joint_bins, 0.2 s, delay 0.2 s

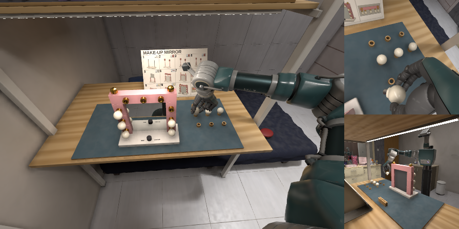R joints 103 62 -106 109 -110 86 -58, 538 -271 161, 8 31 -95, 35 -90 -26, 26, tips 15 22 124, 24 64 125, 6 62 125, -10 42 56, -22 42 51. Torso joints 647. Base. Head -17 45. Camera 131 -29 591, 68 -21 -71, -29 -96 0

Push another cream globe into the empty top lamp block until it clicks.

126 125 131 148 117 137 178 30 128 128 128 128 128 128 128 128 128 128 128 128 128 128 128 128 128 128 128 128 128
